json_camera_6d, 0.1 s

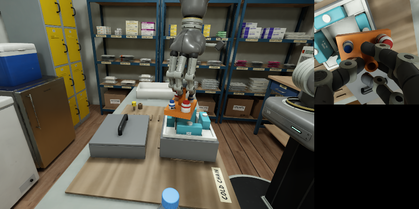R 88 -56 529, -8 95 31, -50 23 -83, 18, tips 0 -15 174, 30 -1 175, 0 26 179, -30 1 175. Base. Camera 418, 2 -92 -39
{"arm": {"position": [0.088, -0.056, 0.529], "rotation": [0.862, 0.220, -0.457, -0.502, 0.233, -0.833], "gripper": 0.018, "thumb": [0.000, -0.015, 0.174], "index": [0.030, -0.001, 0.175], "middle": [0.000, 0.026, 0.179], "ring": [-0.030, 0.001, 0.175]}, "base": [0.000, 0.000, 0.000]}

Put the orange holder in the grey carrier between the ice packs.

{"arm": {"position": [0.115, -0.070, 0.572], "rotation": [0.961, 0.131, -0.243, -0.271, 0.277, -0.922], "gripper": 0.003, "thumb": [0.000, -0.007, 0.170], "index": [0.030, -0.001, 0.175], "middle": [0.000, 0.014, 0.175], "ring": [-0.030, 0.001, 0.175]}, "base": [0.000, 0.000, 0.000]}
